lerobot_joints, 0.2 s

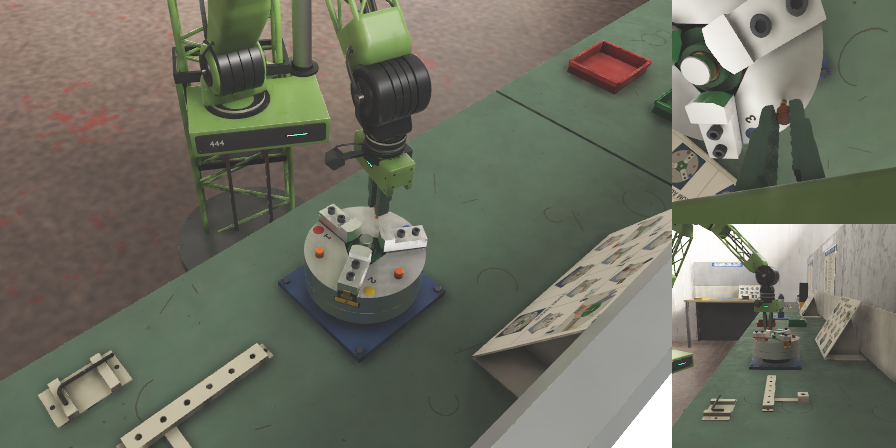R joints -17 24 111 0 45 91, 709 195 128, 0 0 -100, -96 -26 0, 13. Torso joints 567. Base. Camera 1396 -42 838, -68 16 -72, 21 98 2
{"j1.pos": -16.7, "j2.pos": 23.6, "j3.pos": 111.3, "j4.pos": 0.2, "j5.pos": 45.0, "j6.pos": 91.3, "grip.pos": 12, "t1.pos": 567.4, "forward.pos": 0.0, "left.pos": 0.0, "turn_left.pos": 0.0}

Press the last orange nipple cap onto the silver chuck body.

{"j1.pos": -16.7, "j2.pos": 23.9, "j3.pos": 111.7, "j4.pos": 0.2, "j5.pos": 44.3, "j6.pos": 91.3, "grip.pos": 0, "t1.pos": 567.4, "forward.pos": 0.0, "left.pos": 0.0, "turn_left.pos": 0.0}
